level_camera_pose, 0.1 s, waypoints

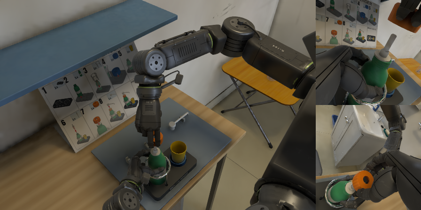R -22 553 438, 1 100 1, -4 1 -100, 32, tips 12 16 104, 20 62 105, 4 61 105, -8 36 47, -18 35 43. L -25 673 435, 73 48 50, 56 1 -83, 48, tips 14 -9 104, 21 -70 105, 6 -70 105, -9 -36 47, -18 -35 43. Base. Camera 800, -2 70 71, 100 3 0
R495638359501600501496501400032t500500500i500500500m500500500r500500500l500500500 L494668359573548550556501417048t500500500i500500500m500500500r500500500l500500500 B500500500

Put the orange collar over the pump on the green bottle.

R495642359500600500496500400019t504534487i498480495m500484494 L494669359573548548555499417034t501464490i497517497m498518496
